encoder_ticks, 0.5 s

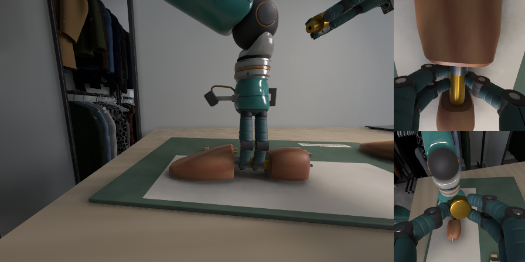R joints 143 101 -102 95 -16 73 -159, 488 -233 296, 2 87 -50, 100 -5 -5, 19, tips 0 -19 145, 12 17 146, -12 17 147. L joints 142 25 -106 87 -62 65 73, 458 -98 40, -1 -1 -100, 99 -14 -1, 13, tips 0 13 144, 12 -18 146, -12 -16 146. Torso joints 347. Base. Head 0 10. Camera 183 0 144, 98 0 -18, 0 -100 0
3670,3198,886,3134,1866,2881,239,19,0,-19,145,12,17,146,-12,17,147,3669,2332,845,3035,1338,2786,2880,13,0,13,144,12,-18,146,-12,-16,146,347,0,0,2048,2048,2163

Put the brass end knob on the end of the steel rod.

3671,3198,886,3135,1865,2880,240,4,0,3,135,12,-5,136,-12,4,143,3697,2388,872,3060,1360,2814,2861,0,0,-19,123,12,10,133,-12,10,133,347,0,0,2048,2047,2163
